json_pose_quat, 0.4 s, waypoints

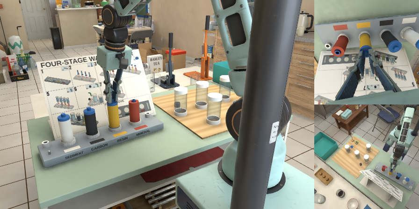R 512 168 161, 25 6 -97, -25 97 0, 13. Base. Camera -300 415 483, 81 -43 -39, -47 -88 -2
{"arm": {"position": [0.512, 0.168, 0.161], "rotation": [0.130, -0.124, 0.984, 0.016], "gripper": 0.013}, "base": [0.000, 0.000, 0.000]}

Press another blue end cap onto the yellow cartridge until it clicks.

{"arm": {"position": [0.511, 0.168, 0.153], "rotation": [0.129, -0.124, 0.984, 0.016], "gripper": 0.032}}
